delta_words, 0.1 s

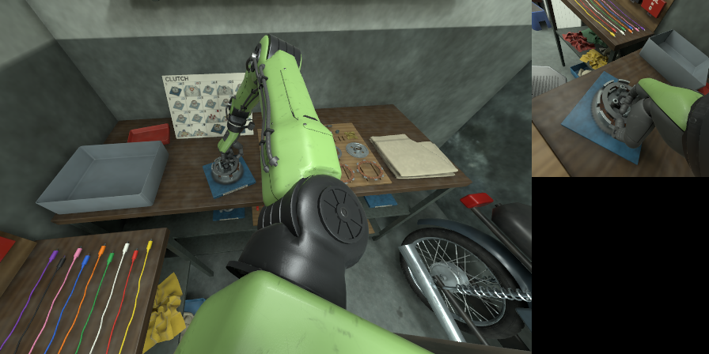R -132 561 527, 23 97 -3, -87 19 -46, 3, tips 18 33 107, 19 58 108, 6 44 65, -10 42 57. Base. Head -66 52. Camera 638, 0 79 61, 100 0 0

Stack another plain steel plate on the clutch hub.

R down 2 close 3t500503498i500496498m500500500r500499500 B500500500
